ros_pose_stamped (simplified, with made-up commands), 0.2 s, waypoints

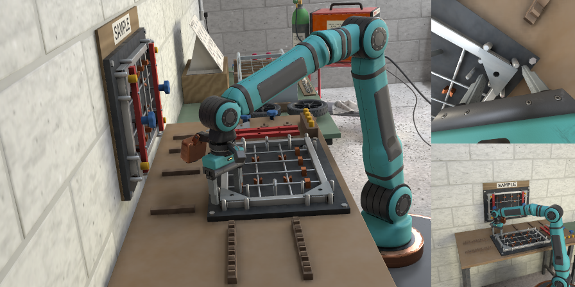R 556 450 47, -1 0 -100, 64 77 -1, 77. Camera 380 1728 663, 14 -93 -34, -99 -12 -8
pose: {position: {x: 0.5562, y: 0.4500, z: 0.0470}, orientation: {x: -0.342, y: -0.940, z: 0.002, w: 0.003}}
gripper: {position: 0.0767}

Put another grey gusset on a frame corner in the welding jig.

pose: {position: {x: 0.5559, y: 0.4494, z: 0.0534}, orientation: {x: -0.342, y: -0.940, z: 0.002, w: 0.003}}
